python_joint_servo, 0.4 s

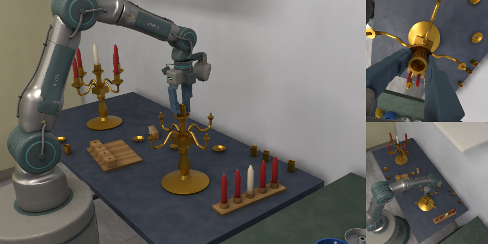R joints 5 20 97 0 63 83, 562 -46 294, 0 0 -100, 100 3 0, 32. Torso joints 125. Base. Camera -338 -1149 841, 58 72 -39, 77 -64 -5
arm.servo_j([0.088, 0.353, 1.685, 0.001, 1.100, 1.452])
arm.gripper.move(0.032)
torso.move(0.125)
base.move(0.000, 0.000, 0.000)

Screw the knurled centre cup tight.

arm.servo_j([0.111, 0.337, 1.712, -0.004, 1.083, 2.359])
arm.gripper.move(0.000)
